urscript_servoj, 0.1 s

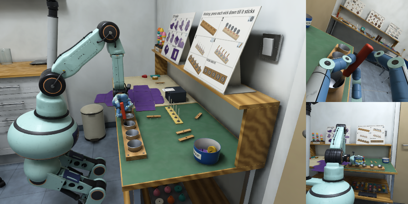R joints -12 35 133 -78 94 -89, 293 -177 112, 1 -100 3, -100 -1 -1, 28, tips 0 -11 147, 21 17 148, -24 13 148. Torso joints 152. Base. Camera 249 -1064 503, 19 91 -38, 98 -21 -1
servoj([-0.2104, 0.6158, 2.3254, -1.3699, 1.6461, -1.5579])
rq_move(205)
set_thumb([0.000, -0.011, 0.147])
set_index([0.021, 0.017, 0.148])
set_middle([-0.024, 0.013, 0.148])
set_torso([0.152])
set_base([0.000, 0.000, 0.0000])

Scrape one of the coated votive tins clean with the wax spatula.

servoj([-0.1517, 0.6119, 2.3270, -1.4246, 1.6325, -1.5655])
rq_move(232)
set_thumb([0.000, 0.008, 0.135])
set_index([0.016, 0.001, 0.144])
set_middle([-0.018, 0.001, 0.145])
